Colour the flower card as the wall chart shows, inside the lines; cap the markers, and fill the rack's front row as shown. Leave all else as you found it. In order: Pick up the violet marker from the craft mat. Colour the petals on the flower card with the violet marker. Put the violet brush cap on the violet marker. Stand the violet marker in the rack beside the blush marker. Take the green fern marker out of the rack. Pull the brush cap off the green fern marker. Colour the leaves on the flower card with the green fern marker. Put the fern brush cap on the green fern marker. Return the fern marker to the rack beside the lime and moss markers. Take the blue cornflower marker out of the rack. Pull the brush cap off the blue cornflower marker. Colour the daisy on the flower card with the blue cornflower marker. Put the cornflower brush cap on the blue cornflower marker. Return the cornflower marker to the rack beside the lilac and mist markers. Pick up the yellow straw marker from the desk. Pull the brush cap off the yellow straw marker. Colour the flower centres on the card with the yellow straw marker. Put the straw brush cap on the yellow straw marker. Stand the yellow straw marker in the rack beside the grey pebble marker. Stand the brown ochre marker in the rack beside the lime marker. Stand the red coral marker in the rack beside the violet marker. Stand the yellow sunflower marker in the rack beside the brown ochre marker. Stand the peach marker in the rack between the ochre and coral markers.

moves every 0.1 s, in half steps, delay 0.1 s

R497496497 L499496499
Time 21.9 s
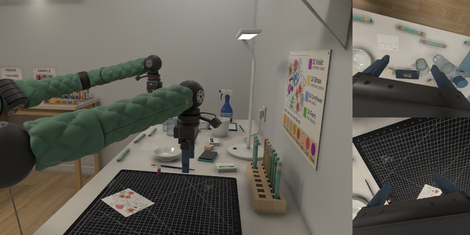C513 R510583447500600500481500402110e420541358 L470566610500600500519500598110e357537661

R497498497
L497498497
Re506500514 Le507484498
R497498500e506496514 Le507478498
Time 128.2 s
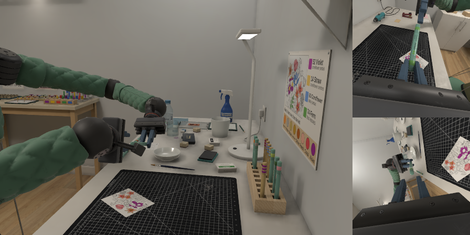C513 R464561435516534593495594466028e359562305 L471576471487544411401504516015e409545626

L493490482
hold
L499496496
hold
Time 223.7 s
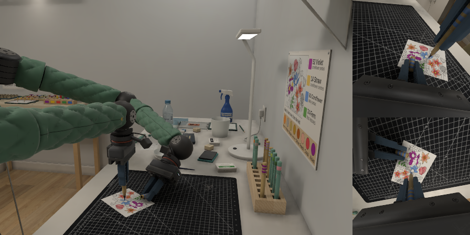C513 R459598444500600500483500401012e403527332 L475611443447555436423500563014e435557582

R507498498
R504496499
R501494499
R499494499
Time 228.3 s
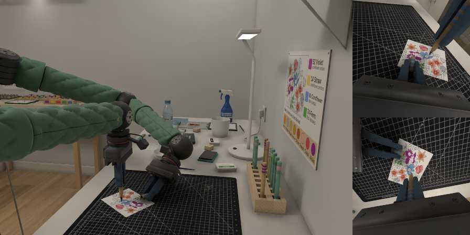C513 R457598442500600500483500401012e402526330 L475611443447555436423500563014e435557582

R501498501
R496498499
R494496497
R496494499
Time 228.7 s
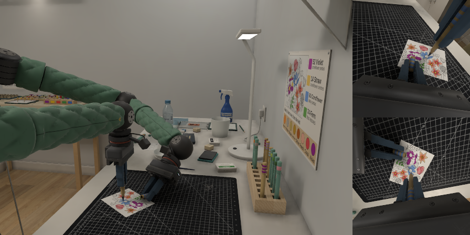C513 R458598443500600500483500401012e402526331 L475611443447555436423500563014e435557582

hold
hold
R499496499
hold
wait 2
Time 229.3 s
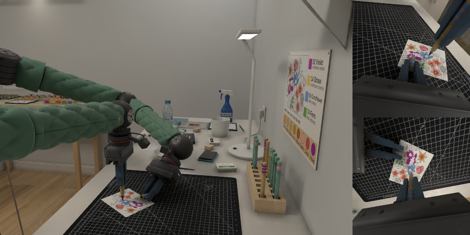C513 R458598443500600500483500401012e402526330 L475611443447555436423500563014e435557582

R500494500
R504490499
R514484497
R525478494
R528478494
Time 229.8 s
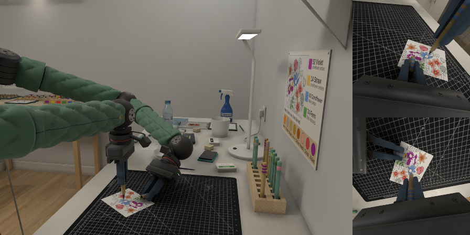C513 R459596442500600500483500401012e402526331 L475611443447555436423500563014e435557582

R521484495
R511490497
hold
hold
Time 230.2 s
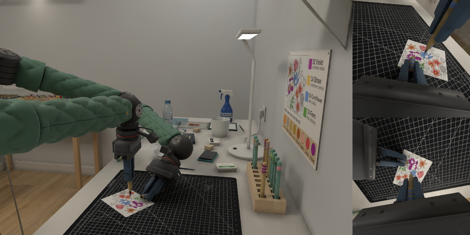C513 R464593441500600500483500401012e403524332 L475611443447555436423500563014e435557582

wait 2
R497492500503500500500 L497500500
R497484500507500498500 L499496501
R499472501515500495500 L502486507
R497464503527500495500e473512468 L503470514499496499500
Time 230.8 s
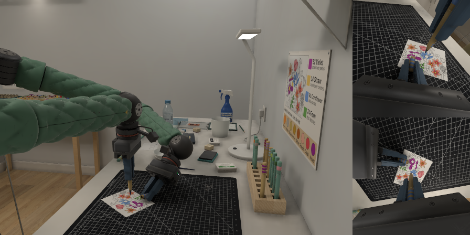C513 R464591442501600504483504402012e401524329 L475610443447556436423500563014e435557583

R499460504541500492500 L499452524497490500500
R499456507552500492500 L495440534496482501500
R497456506559500490500 L489430545494474503500
R500454506563500489500 L484422551492466503500e459474588
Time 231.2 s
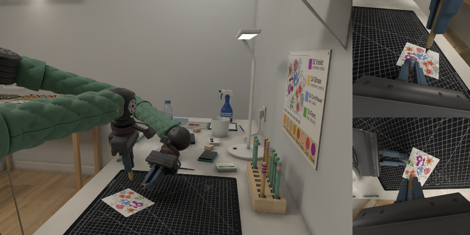C513 R464583443506594535484535408012e389532317 L475600449454554430417501555014e430552596

R500454506563500489500 L480418556489462503500
R500454506561500489500e436572466 L477420556489464506500
R499454504561500489500e440574476 L478430551489466506500
R500454503561500489500 L481440543489470506500
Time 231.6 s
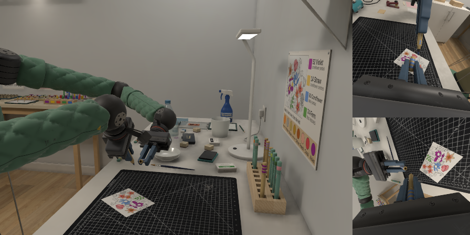C513 R464574444512572568488569429012e378542309 L472585460471549417406502534014e421546612

R502462507554500491500 L486456529492480503500
R503472514542500494500 L490470519494488503500
R503486520530500495500 L494484509
R503496523517500497500
